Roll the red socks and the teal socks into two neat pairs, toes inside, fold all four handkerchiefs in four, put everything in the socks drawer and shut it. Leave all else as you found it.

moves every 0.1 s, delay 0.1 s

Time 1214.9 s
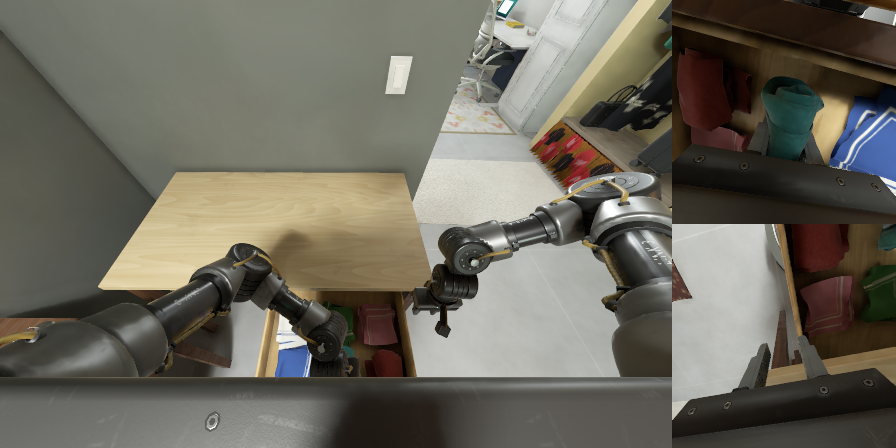C552 R564672300500600500400500500040e616571313 L507704267521597507402521500030e447615305 E500552

L501507500
hold
hold
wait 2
L500502500
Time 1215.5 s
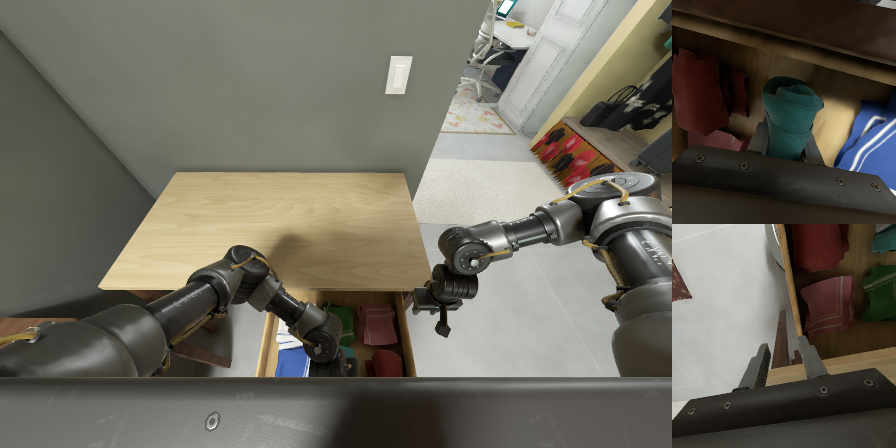C552 R564672300500600500400500500040e616571313 L507706267523597507403523500030e446616304 E500552

L500504500e495506495
L500505500e493509493
L500504500e493508494
L500502500e496504496
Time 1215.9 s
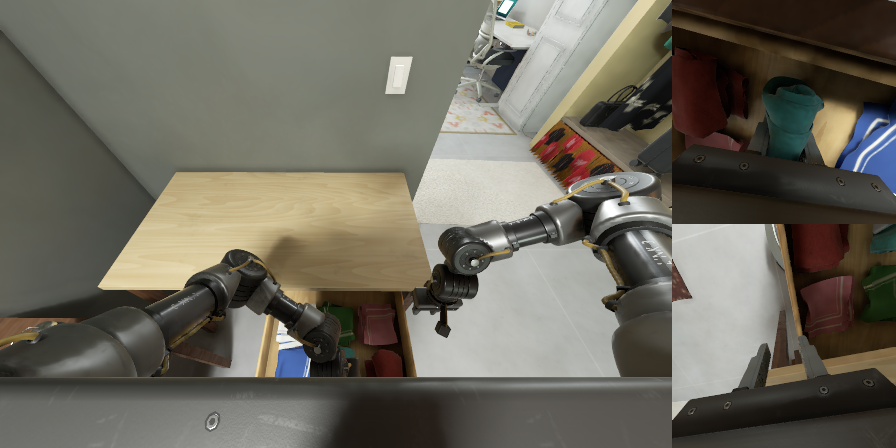C552 R564671300500600500400500500040e616571313 L507708268522597507403522500030e444618303 E500552

hold
hold
hold
L500500500500500500511
L499500500500500501500
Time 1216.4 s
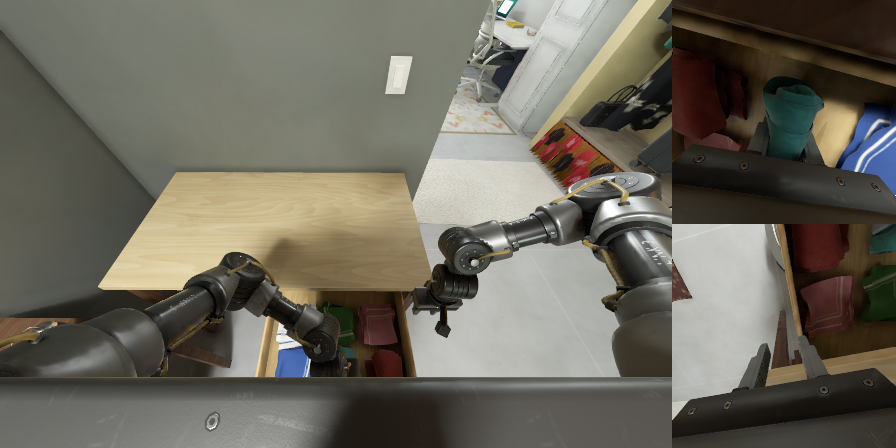C552 R564672300500600500400500500040e616571313 L507708267523597507403523500030e443619302 E500552

L499499500500500502521
L499499500500500503500
L499499500500500503510
L498500500500500504500
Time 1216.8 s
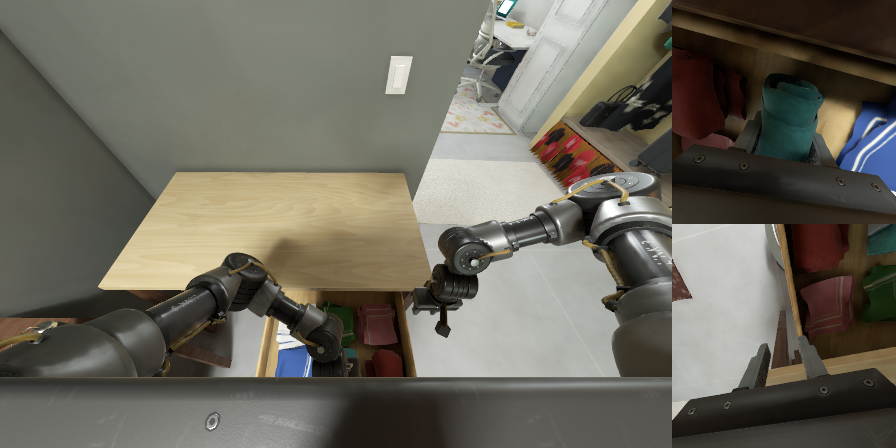C552 R564672300500600500400500500040e616571313 L507708267519598507402519500061e445619302 E500552

L498500500500500504510
L498500500500500504500
L498500500500500504510
L499500500500500505500
